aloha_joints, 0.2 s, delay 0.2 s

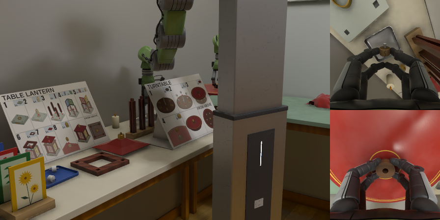R joints 25 10 49 43 135 126 -1, 535 -410 166, 0 0 -100, -36 93 0, 17, tips 19 -15 145, 18 18 145, -18 20 145, -18 -18 145. L joints -18 28 12 55 140 118 140, 584 38 110, 0 0 -100, -95 30 0, 18, tips 19 16 147, 18 -18 147, -18 -6 143, -18 6 143. Torso joints 832. Base. Camera -1083 983 514, 83 -52 -22, -54 -84 -2
[-0.306, 0.497, 0.216, 0.964, 2.446, 2.061, 2.448, 0.14, 0.019, 0.016, 0.147, 0.018, -0.018, 0.147, -0.018, -0.006, 0.143, -0.018, 0.006, 0.143, 0.435, 0.169, 0.851, 0.750, 2.361, 2.200, -0.009, 0.14, 0.019, -0.015, 0.145, 0.018, 0.018, 0.145, -0.018, 0.020, 0.145, -0.018, -0.018, 0.145, 0.832, 0.000, 0.000, 0.000]

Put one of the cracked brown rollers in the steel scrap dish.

[-0.298, 0.526, 0.154, 0.938, 2.499, 1.971, 2.662, 0.03, 0.019, 0.003, 0.142, 0.016, 0.001, 0.139, -0.018, 0.000, 0.140, -0.018, 0.000, 0.140, 0.434, 0.166, 0.858, 0.751, 2.356, 2.208, -0.013, 0.01, 0.016, 0.015, 0.128, 0.024, -0.025, 0.116, -0.012, -0.026, 0.113, -0.012, 0.026, 0.115, 0.833, 0.000, 0.000, 0.000]
